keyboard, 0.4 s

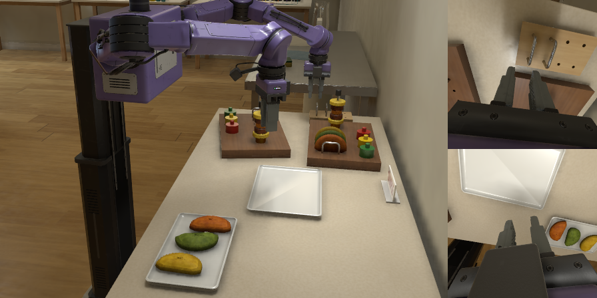R 117 434 1201, 0 100 0, 24 0 -97, 28. L 344 536 1812, 0 100 0, 99 0 -15, 26. Base. Camera 649, 0 39 92, 100 -1 0

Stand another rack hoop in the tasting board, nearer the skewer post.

L> d5 f4 w5
